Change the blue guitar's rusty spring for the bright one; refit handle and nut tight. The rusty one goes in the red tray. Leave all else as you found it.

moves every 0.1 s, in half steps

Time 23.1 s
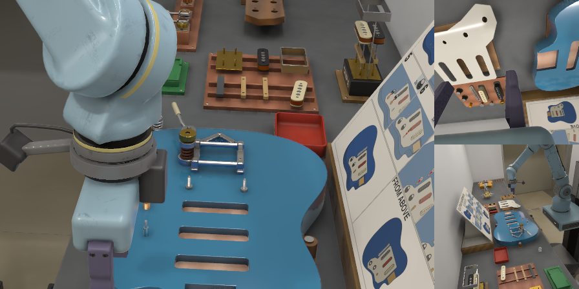C530 R477606377500600500501500600072e422506412

hold
B500504500
B500514500
B500527500
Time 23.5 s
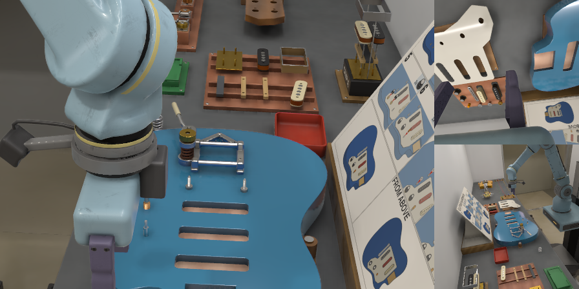C530 R477606381500600500501500600072e422506414

B501539500
B501549500
B501555499
B501559499
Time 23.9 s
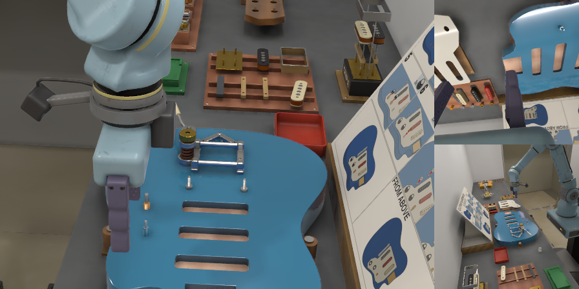C530 R478606403500600500501500600072e422506434

B500559500
B501555500
B501548499
B500539499
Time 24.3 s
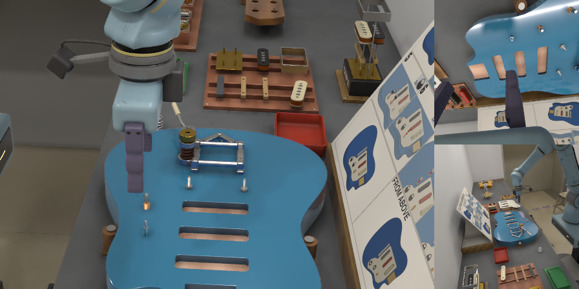C530 R479606426500600500501500600072e423506458

B501528500
B501515500
hold
hold
